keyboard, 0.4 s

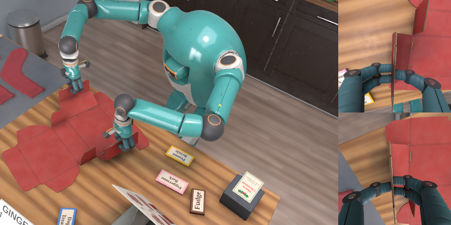R -291 1034 1062, 2 100 -3, 64 -4 -76, 0, tips 0 -13 128, 12 2 130, -12 2 130. L -61 1034 787, -3 100 5, -64 -5 77, 0, tips 0 5 127, 12 -11 129, -12 -11 129. Base. Camera 1128, 9 72 68, 99 -12 0

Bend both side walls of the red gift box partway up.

R> d16 r12 s20 i7 j6 L> a16 r12 w20 k7 l6 thumb 0 -1 -1 middle 0 1 0
